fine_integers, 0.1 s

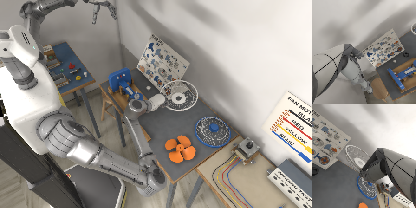R 597 -121 1024, 51 1 -86, 86 2 51, 0, tips 18 44 133, 18 55 135, 7 49 68, -11 47 60. L 529 384 1315, 0 0 -100, -100 0 0, 104, tips 9 10 133, 25 -112 135, 7 -113 135, -11 -113 131. Base. Camera 121 -718 1959, 36 52 -77, 83 -56 1
59742,-12059,102371,19062,19414,5305,0,1756,4386,13278,1840,5452,13526,699,4866,6762,-1076,4681,6038,52879,38404,131462,22189,-22195,-9,10370,877,990,13309,2491,-11247,13485,651,-11256,13531,-1138,-11325,13128,0,0,0

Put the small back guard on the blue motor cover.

55022,-8976,104327,19090,19388,5218,0,2246,8536,10698,2841,961,10345,700,4832,6782,-1074,4613,6072,52874,38455,131438,22202,-22203,5,10370,877,989,13310,2491,-11247,13484,651,-11256,13531,-1138,-11326,13128,-1,-11,-7
